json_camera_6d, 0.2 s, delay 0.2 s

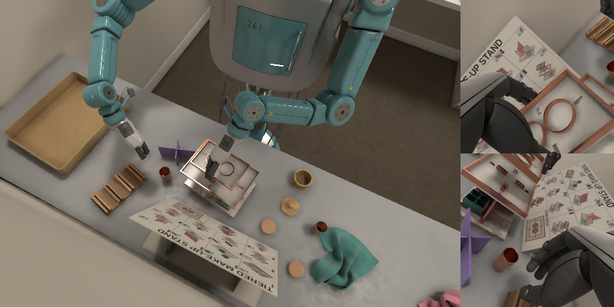R -302 -13 942, -5 44 89, 63 71 -31, 19, tips 15 30 125, 24 64 125, 6 64 126. L -31 29 882, -5 44 90, 56 -73 39, 96, tips 16 7 124, 24 -106 124, 6 -104 125. Base. Camera 1009, 6 -44 -90
{"right": {"position": [-0.302, -0.013, 0.942], "rotation": [0.776, -0.545, 0.318, 0.628, 0.712, -0.314], "gripper": 0.019, "thumb": [0.015, 0.030, 0.125], "index": [0.024, 0.064, 0.125], "middle": [0.006, 0.064, 0.126]}, "left": {"position": [-0.031, 0.029, 0.882], "rotation": [-0.827, -0.523, 0.206, 0.560, -0.732, 0.388], "gripper": 0.096, "thumb": [0.016, 0.007, 0.124], "index": [0.024, -0.106, 0.124], "middle": [0.006, -0.104, 0.125]}, "base": [0.000, 0.000, 0.000]}

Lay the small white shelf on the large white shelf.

{"right": {"position": [-0.302, -0.013, 0.942], "rotation": [0.776, -0.545, 0.318, 0.628, 0.711, -0.314], "gripper": 0.020, "thumb": [0.015, 0.030, 0.125], "index": [0.024, 0.064, 0.126], "middle": [0.006, 0.064, 0.126]}, "left": {"position": [-0.032, 0.029, 0.881], "rotation": [-0.827, -0.523, 0.206, 0.560, -0.732, 0.388], "gripper": 0.096, "thumb": [0.016, 0.009, 0.124], "index": [0.024, -0.108, 0.123], "middle": [0.006, -0.105, 0.125]}, "base": [0.000, 0.000, 0.000]}
